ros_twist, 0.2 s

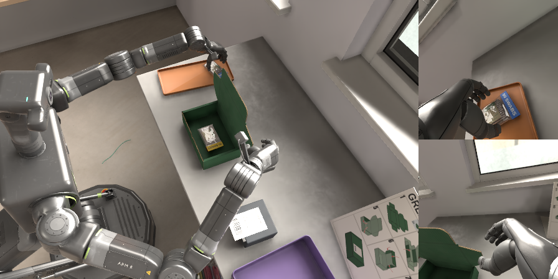R 677 -198 999, 13 70 -71, 98 -18 0, 38, tips 15 21 124, 21 73 125, 4 74 125, -13 74 121, -27 76 109. L 786 325 808, 0 0 -100, -97 -26 0, 64, tips 15 -7 125, 21 -87 125, 4 -86 125, -13 -87 121, -27 -87 109. Base. Camera 350 -543 1817, 21 45 -87, 91 -41 1

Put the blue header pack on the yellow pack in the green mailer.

right_twist: {linear: {x: 0.000, y: 0.000, z: 0.000}, angular: {x: 0.00, y: 0.00, z: 0.00}}
right_gripper: {position: 0.038}
right_thumb: {thumb_x: 0.000, thumb_y: 0.000, thumb_z: 0.000}
right_index: {index_x: 0.000, index_y: 0.000, index_z: 0.000}
right_middle: {middle_x: 0.000, middle_y: 0.000, middle_z: 0.000}
right_ring: {ring_x: 0.000, ring_y: 0.000, ring_z: 0.000}
right_little: {little_x: 0.000, little_y: 0.000, little_z: 0.000}
left_twist: {linear: {x: -0.004, y: 0.001, z: -0.076}, angular: {x: 0.01, y: 0.00, z: 0.04}}
left_gripper: {position: 0.065}
left_thumb: {thumb_x: 0.000, thumb_y: 0.000, thumb_z: 0.000}
left_index: {index_x: 0.000, index_y: 0.000, index_z: 0.000}
left_middle: {middle_x: 0.000, middle_y: 0.000, middle_z: 0.000}
left_ring: {ring_x: 0.000, ring_y: 0.000, ring_z: 0.000}
left_little: {little_x: 0.000, little_y: 0.000, little_z: 0.000}
cmd_vel: {linear: {x: 0.000, y: 0.000}, angular: {z: 0.00}}
